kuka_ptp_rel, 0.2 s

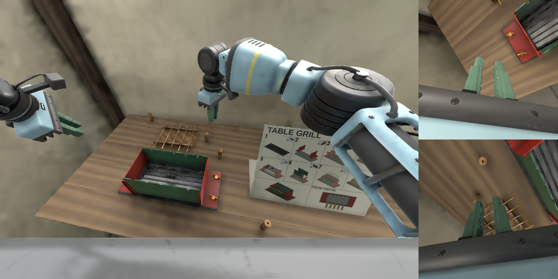R joints 113 2 -95 54 98 -90 -4, 580 -13 245, 1 0 -100, -82 57 -1, 16. L joints 105 80 -71 126 -99 86 -15, 437 382 313, 46 1 -89, -77 -50 -41, 18. Torso joints 482. Base. Head 0 47. Camera 139 1 584, 69 0 -73, 0 -100 0

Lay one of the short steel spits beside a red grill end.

R: PTP_REL {A1 0.07, A2 0.19, A3 0.02, A4 0.44, A5 0.00, A6 0.02, A7 0.25}
L: PTP_REL {A1 0.05, A2 0.11, A3 0.05, A4 0.19, A5 0.05, A6 0.03, A7 0.07}
SET_base({forward 11.7, left 15.4, turn_left -5.23})
